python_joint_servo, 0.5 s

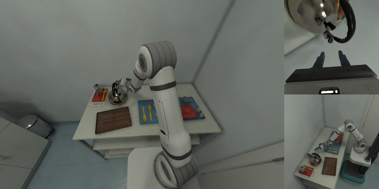R joints -21 31 117 -20 -35 -127, 664 278 1048, 76 50 -41, -18 78 60, 46. Torso joints 539. Base. Camera 4 145 1571, 69 -4 -72, -6 -100 0
arm.servo_j([-0.366, 0.537, 2.047, -0.350, -0.607, -2.217])
arm.gripper.move(0.046)
torso.move(0.539)
base.move(0.000, 0.000, 0.000)

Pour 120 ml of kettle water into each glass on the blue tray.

arm.servo_j([-0.294, 0.656, 2.151, -0.571, -1.123, -1.980])
